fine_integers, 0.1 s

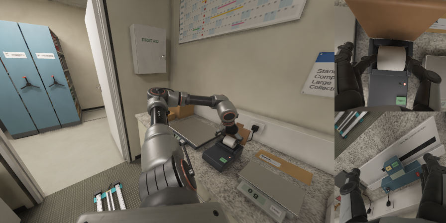R 671 3 318, 0 0 -100, 0 100 0, 126, tips 0 -75 145, 23 74 147, 0 74 147, -23 74 147. L 470 615 114, 43 25 -87, 50 -86 0, 51, tips 0 38 145, 23 -79 145, 0 -31 146, -23 -79 145. Base. Camera 57 93 519, 7 92 -39, 100 -7 0
67055,315,31845,18,31414,-11,12610,0,-7534,14508,2303,7366,14673,0,7366,14673,-2303,7366,14673,47028,61520,11449,-28084,-7596,-7526,5140,0,3806,14455,2303,-7903,14471,0,-3104,14597,-2303,-7907,14469,0,0,0

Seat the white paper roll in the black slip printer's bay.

67039,292,31855,20,31414,-1,12610,0,-7528,14510,2303,7360,14675,0,7360,14675,-2303,7360,14675,47048,61528,9514,-28090,-7603,-7518,3645,0,2446,14244,2303,-7876,14483,0,-1209,14112,-2303,-7876,14483,6,-8,-1
